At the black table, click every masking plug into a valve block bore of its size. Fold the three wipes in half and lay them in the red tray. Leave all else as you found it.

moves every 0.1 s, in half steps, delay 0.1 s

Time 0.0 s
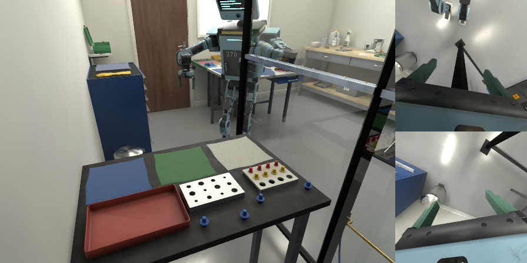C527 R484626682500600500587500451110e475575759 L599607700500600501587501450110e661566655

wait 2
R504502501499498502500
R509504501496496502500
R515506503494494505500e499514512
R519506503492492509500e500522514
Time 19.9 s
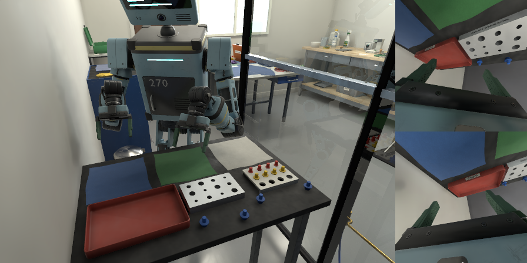C527 R421609452512574434598500518110e389626532 L494615437477580445593503464110e547625504

L537518491518480498460
L540520491521478497460
L542520492523476499460e508490484
L543522490523476499500e550474469
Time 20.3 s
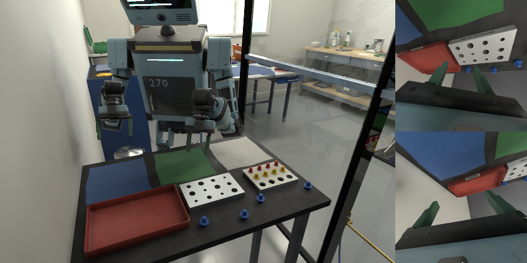C527 R421609452512574434598500518110e389626532 L502619435486589456598506482053e545625502

L546520490523476499500e576460460
L547522491523474499500e574458463
L544520491523474499500e559460470
L542520492523476499500e548464475
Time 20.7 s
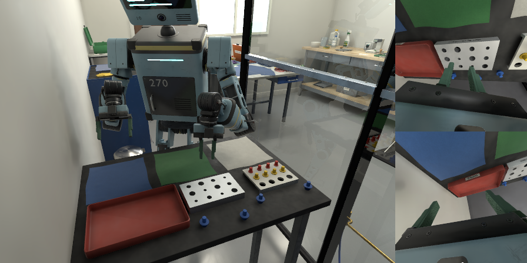C527 R421609452512574434598500518110e389626532 L512624433494595470600507502034e558618495

L542518492522478500500e539466478
L541518494522478500500e533472484
L536516493520478499500e526474484
L533516494520480499500e521476487
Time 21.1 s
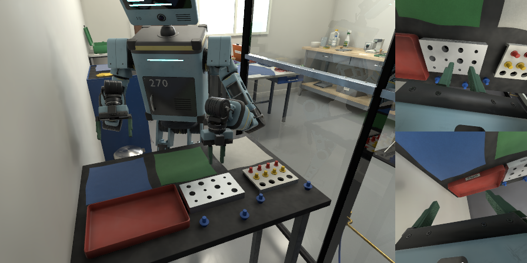C527 R421609452512574434598500518110e389626532 L521629432498599486598504520034e567610491

L531514494517482500500e517480490
L525512495514486500500e513484492
L519510496512488501500e510488492
L514504497507492500500
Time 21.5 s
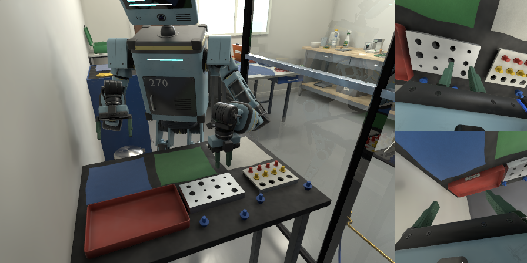C527 R421609452512574434598500518110e389626532 L527632431500600498595501532034e571606488

hold
hold
hold
L521506505498500499497e526488508
L544512510e553476519
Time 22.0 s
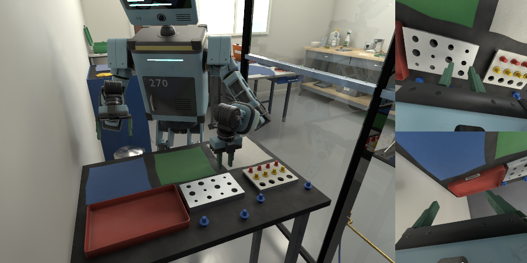C527 R421609452512574434598500518110e389626532 L528632430500600500594500535034e572605488

L560516514e573464528
L569518516e580452532
L577518518e578450538
L580520521e566460545
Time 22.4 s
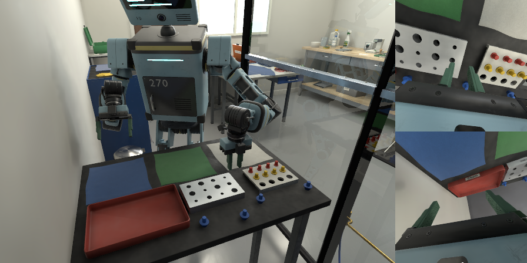C527 R421609452512574434598500518110e389626532 L540635433500600500594500535031e586598493

L579522519500502500500
L575518517
L565516515
L551512513
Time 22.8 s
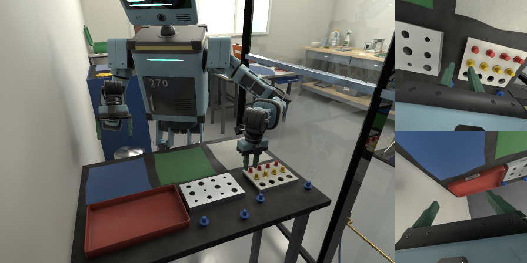C527 R421609452512574434598500518110e389626532 L555639437500600500594500534031e598590503

L530506506
hold
hold
hold
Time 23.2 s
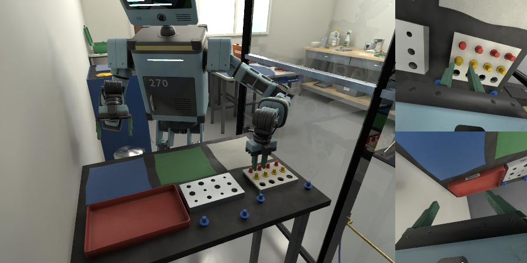C527 R421609452512574434598500518110e389626532 L564641439500600500594500534031e602587507

L500504500500500500491
L500508500
L502512501
L503512499
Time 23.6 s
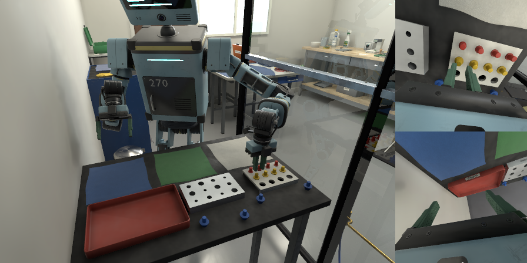C527 R421609452512574434598500518110e389626532 L564642439500600500594500534022e602587507

L503512499
L500512500
L500512500
L501510498500498500500
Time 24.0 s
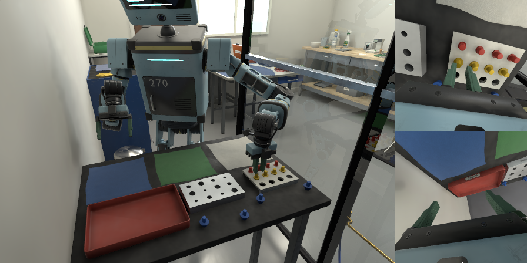C527 R421609452512574434598500518110e389626532 L565645439500600500594500534022e601588507

L501510498
L500512500
L500512500
L500500500
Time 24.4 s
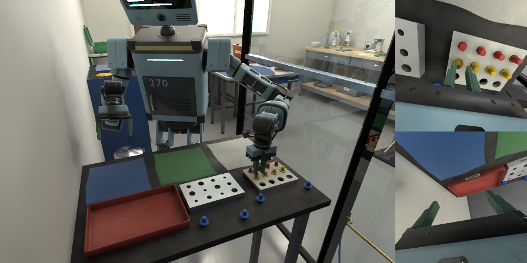C527 R421609452512574434598500518110e389626532 L565647439500600500594500535022e601589507

hold
hold
hold
hold
hold
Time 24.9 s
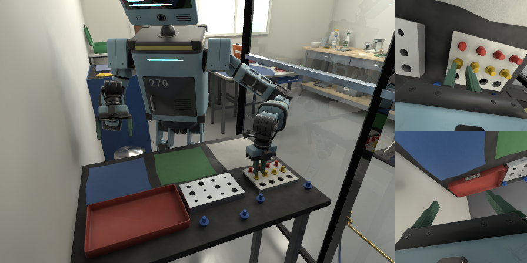C527 R421609452512574434598500518110e389626532 L565647439500600500594500535022e601589507

hold
L496498499
L493496500
L491496499502502501500
L492498497
L494504498500500500500
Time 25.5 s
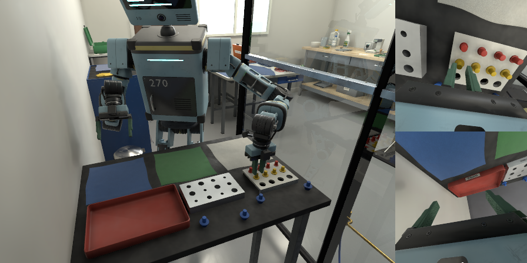C527 R421609452512574434598500518110e389626532 L564646439500600500594500534022e600589507

L498508499
L500512500
L500512500
L500512500
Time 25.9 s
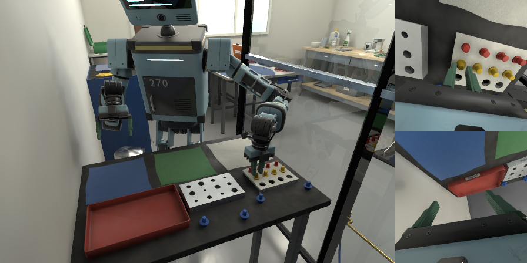C527 R421609452512574434598500518110e389626532 L563648439500600500594500534022e600590506

L500512500
L500512500
L500510500
L500508500
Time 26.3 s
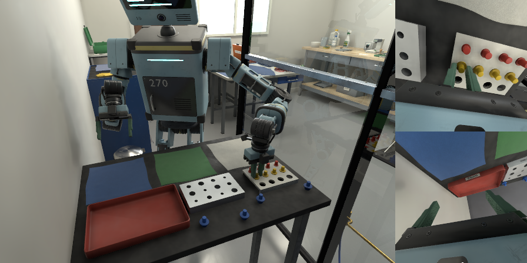C527 R421609452512574434598500518110e389626532 L563650439500600500594500534022e599591506

hold
L500504500
L500504500
L500506500
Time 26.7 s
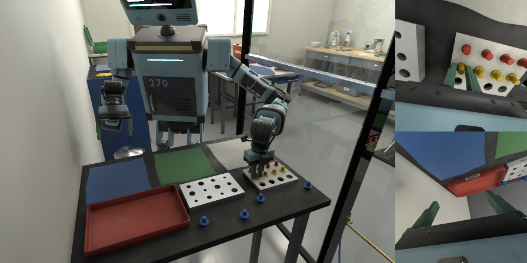C527 R421609452512574434598500518110e389626532 L563651439500600500594500534022e599592507

L500500500
hold
hold
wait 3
L500500500500500500494
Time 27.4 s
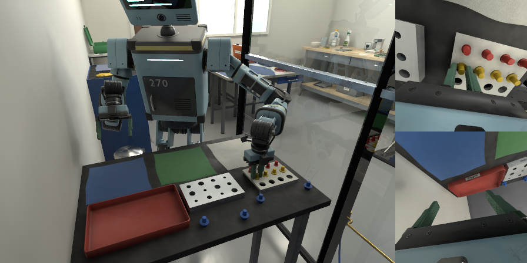C527 R421609452512574434598500518110e389626532 L563652439500600500594500534022e599592507

hold
L500500500499500502494
hold
L500500500500500500496
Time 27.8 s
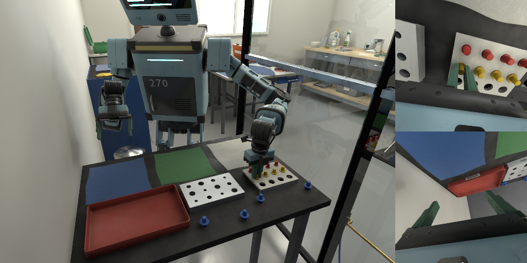C527 R421609452512574434598500518110e389626532 L563652439499600500594501534013e599592507

hold
L500500500500500500496
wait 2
L500480500
L500460500499500497500
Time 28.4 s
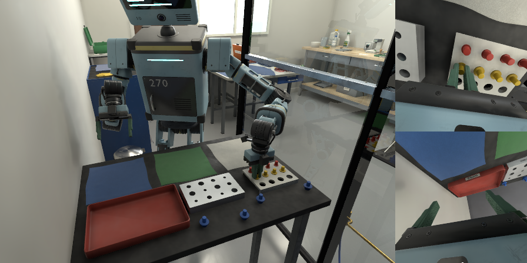C527 R421609452512574434598500518110e389626532 L563651439499600500594501534012e599592507

L495448497
L484448492
L464462478
L441482465502500501500
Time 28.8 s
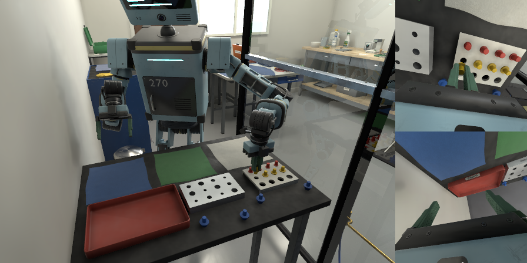C527 R421609452512574434598500518110e389626532 L561640437501600499594500534012e600589505

L427494458
L424498456
L422500454
L422500454
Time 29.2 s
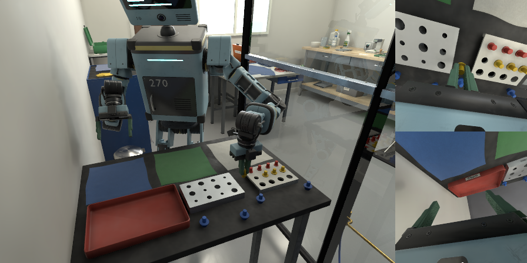C527 R421609452512574434598500518110e389626532 L545639428500600500594500534012e588595493

L422500454
L424500456
L428500456
L432502458
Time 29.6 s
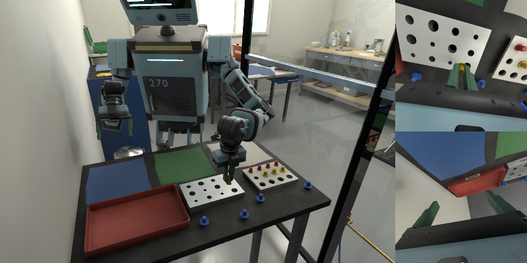C527 R421609452512574434598500518110e389626532 L529639418500600500594500534012e573598482

L437504465
L444506469
L455516477
L470524484
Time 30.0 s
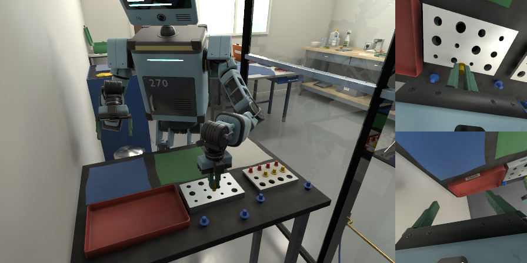C527 R421609452512574434598500518110e389626532 L516640410500600500594500534012e560597474

L485518494
L494506498
L500502500
hold
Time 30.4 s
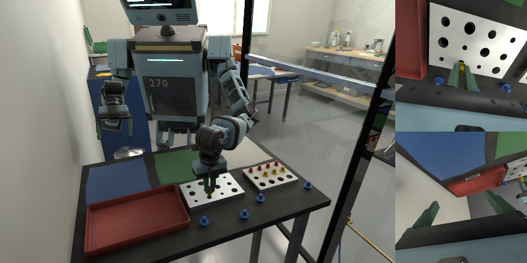C527 R421609452512574434598500518110e389626532 L513643409500600499594500534012e556598472

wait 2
L500502500
L500506500502500501500
L500510500
L501510498
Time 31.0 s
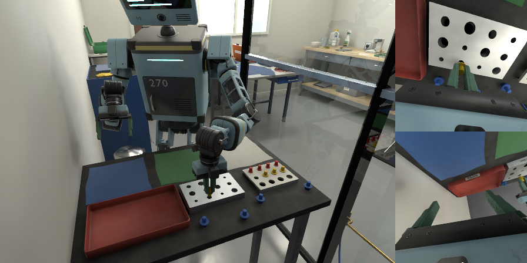C527 R421609452512574434598500518110e389626532 L513644409500600500594500534012e555598472

L500508500
L498508499
L498508499
L500506500
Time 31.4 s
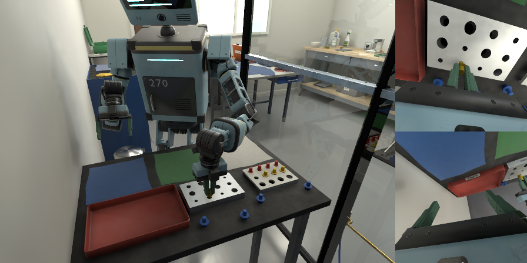C527 R421609452512574434598500518110e389626532 L513646409500600500594500534012e555598473

L500506500
L500508500
L500508500
L500510500
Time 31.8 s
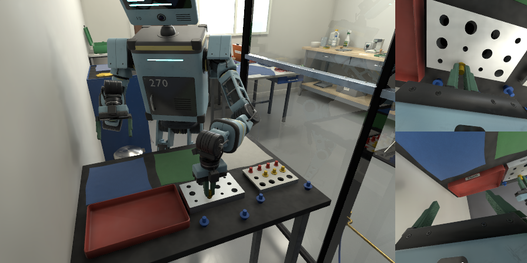C527 R421609452512574434598500518110e389626532 L513647409500600500594500534012e555599473

L500500500
hold
hold
hold
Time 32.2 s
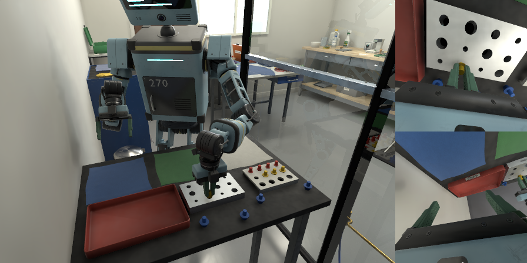C527 R421609452512574434598500518110e389626532 L513647409500600500594500534012e555599473

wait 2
L500502500
L500508500
L500514500
L500520500
L500524500
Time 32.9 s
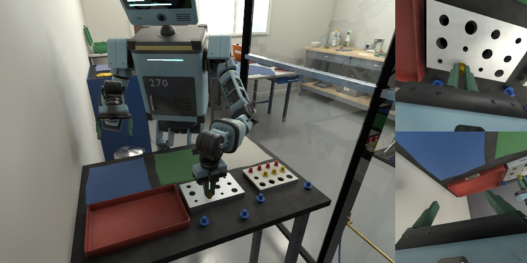C527 R421609452512574434598500518110e389626532 L513647409500600500594500534012e555599473

L500522500
L500524500
L500526500
L500528500
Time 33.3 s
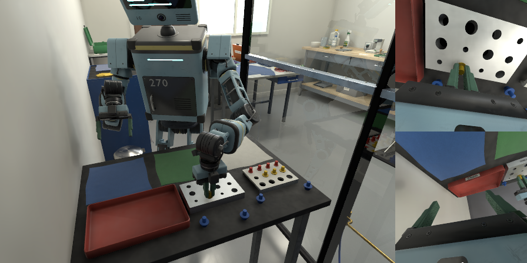C527 R421609452512574434598500518110e389626532 L513648409500600500594500535012e554599473

L500530500
hold
hold
hold
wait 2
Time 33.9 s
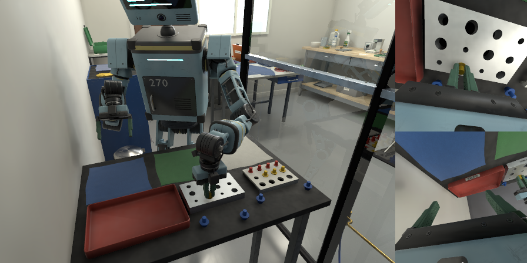C527 R421609452512574434598500518110e389626532 L513649409500600500594500535012e554599473

L500524500
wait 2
L500520500
L500514500
L500508500
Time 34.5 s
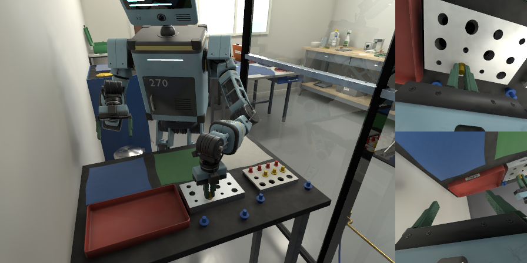C527 R421609452512574434598500518110e389626532 L513649409500600500594500534012e554599473

L500502500
L500496500
L500490500
L500486500
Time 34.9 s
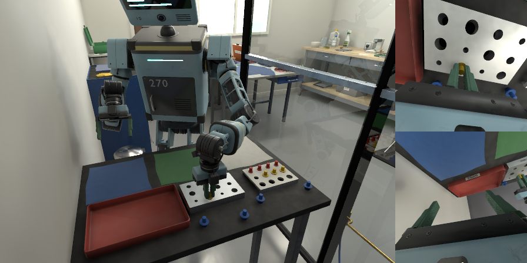C527 R421609452512574434598500518110e389627532 L513649409500600500594500534012e554600473

L500488500
L500490500
hold
hold
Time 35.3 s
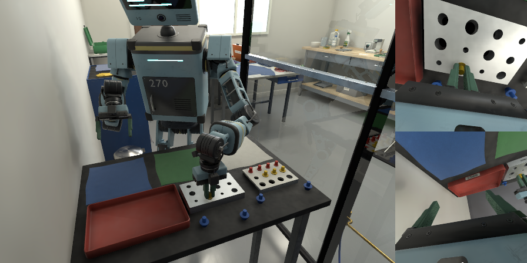C527 R421609452512574434598500518110e389626531 L513649409500600500594500534012e554600473

L500498500500500500512
L500500500498498499500
hold
L502504504
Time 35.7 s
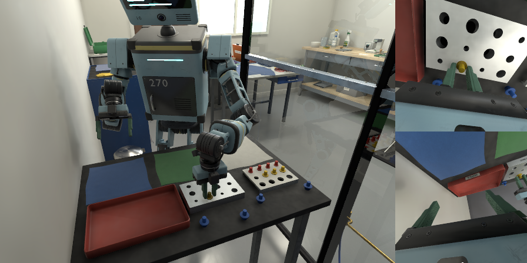C527 R421609452512574434598500518110e389626532 L513648408500600499594500535024e554599473

L503478502
L508456506
L527454521
L551468535
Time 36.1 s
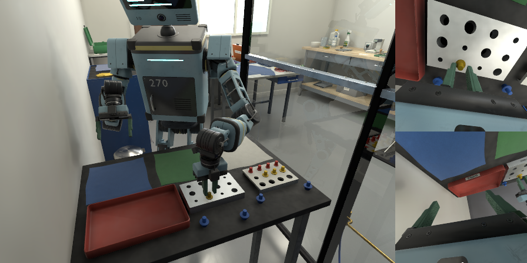C527 R421609452512574434598500518110e389626532 L513644409500600499594500535024e556598473

L558482539
L550488534e558496525
L528496519e537492513
L510500507
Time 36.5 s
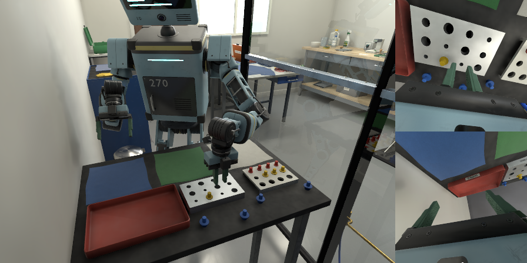C527 R422609452512574434598500518110e389626532 L524639416500600499594500535024e568598478

hold
hold
B500499500
B504495500
